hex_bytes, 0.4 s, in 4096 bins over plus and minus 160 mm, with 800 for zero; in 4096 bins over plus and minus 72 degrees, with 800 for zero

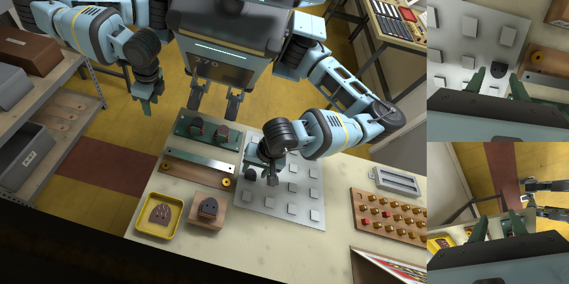R -123 540 462, 0 100 0, 23 0 97, 46. L 225 605 285, 2 100 0, -97 1 24, 53. Base. Camera 650, 13 84 53, 99 -15 0

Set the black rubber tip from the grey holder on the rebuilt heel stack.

80080080080080080095E7FB81989E80080080084C800800800
